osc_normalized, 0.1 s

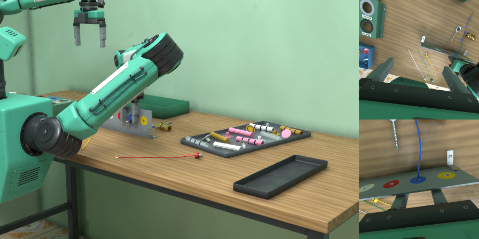R 452 -225 63, 1 0 -100, -12 -99 0, 46. L 501 -13 315, 0 0 -100, 0 -100 0, 110. Camera -1136 -1446 522, 82 52 -23, 54 -84 0

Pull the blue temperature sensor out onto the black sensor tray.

[0.001, 0.000, -0.003, 0.000, 0.000, 0.000, 0.16, 0.000, 0.000, 0.000, 0.000, 0.000, 0.000, -1.00]
